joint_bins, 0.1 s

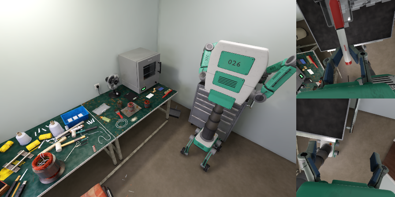R joints 170 15 21 133 -35 -38 44, 368 -228 471, 17 0 -98, 0 -100 0, 116. L joints 139 24 65 86 131 90 -127, 492 156 623, 5 0 -100, 1 -100 0, 17. Torso joints 425. Base. Camera -1475 -245 1351, 56 55 -61, 70 -72 -1

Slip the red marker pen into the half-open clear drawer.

128 128 128 128 128 128 128 255 121 125 128 117 134 137 122 0 128 128 128 128
